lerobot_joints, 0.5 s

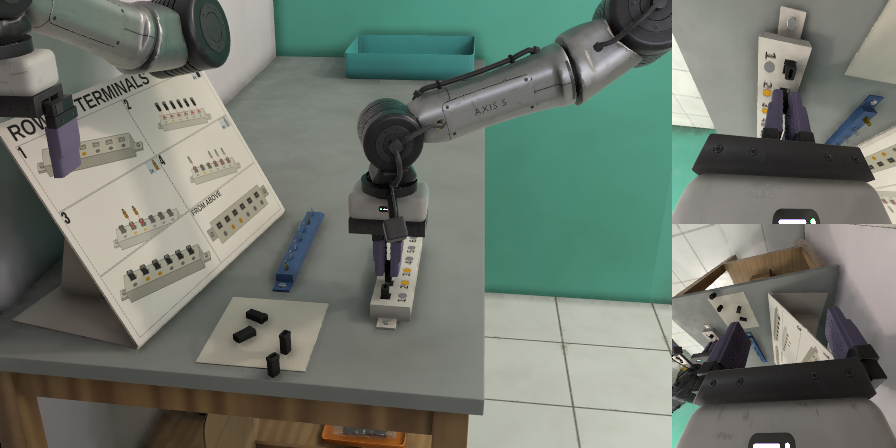R joints 22 -10 12 96 -15 -115 -14, 507 -246 265, 0 0 -100, 0 -100 0, 94. L joints 25 29 -84 97 29 -73 75, 280 99 53, 0 0 -100, 0 -100 0, 8. Torso joints 581. Camera 1155 193 519, -89 -16 -42, -17 99 -2
{"right_j1.pos": 21.9, "right_j2.pos": -9.6, "right_j3.pos": 12.0, "right_j4.pos": 95.9, "right_j5.pos": -14.6, "right_j6.pos": -115.2, "right_j7.pos": -14.1, "right_grip.pos": 100, "left_j1.pos": 24.7, "left_j2.pos": 28.8, "left_j3.pos": -84.1, "left_j4.pos": 96.8, "left_j5.pos": 29.1, "left_j6.pos": -72.9, "left_j7.pos": 74.6, "left_grip.pos": 8, "t1.pos": 580.9}

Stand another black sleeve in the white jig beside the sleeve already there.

{"right_j1.pos": 21.9, "right_j2.pos": -9.6, "right_j3.pos": 12.0, "right_j4.pos": 95.9, "right_j5.pos": -14.6, "right_j6.pos": -115.2, "right_j7.pos": -14.1, "right_grip.pos": 100, "left_j1.pos": 24.4, "left_j2.pos": 28.4, "left_j3.pos": -84.1, "left_j4.pos": 95.3, "left_j5.pos": 28.8, "left_j6.pos": -71.9, "left_j7.pos": 74.3, "left_grip.pos": 0, "t1.pos": 580.9}
